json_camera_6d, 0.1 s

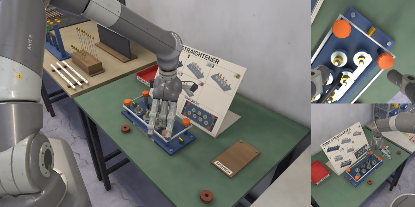R 47 45 925, 3 80 60, -29 59 -76, 88, tips 0 -63 176, 30 119 162, 0 48 178, -30 124 157. Base. Camera 725, -4 -80 -60
{"arm": {"position": [0.047, 0.045, 0.925], "rotation": [0.957, 0.147, -0.249, -0.287, 0.585, -0.759], "gripper": 0.088, "thumb": [0.000, -0.063, 0.176], "index": [0.030, 0.119, 0.162], "middle": [0.000, 0.048, 0.178], "ring": [-0.030, 0.124, 0.157]}, "base": [0.000, 0.000, 0.000]}

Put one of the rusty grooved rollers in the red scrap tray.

{"arm": {"position": [0.071, 0.084, 0.884], "rotation": [0.993, 0.043, -0.113, -0.116, 0.594, -0.796], "gripper": 0.068, "thumb": [0.000, -0.053, 0.176], "index": [0.030, 0.124, 0.157], "middle": [0.000, 0.036, 0.178], "ring": [-0.030, 0.124, 0.157]}, "base": [0.000, 0.000, 0.000]}
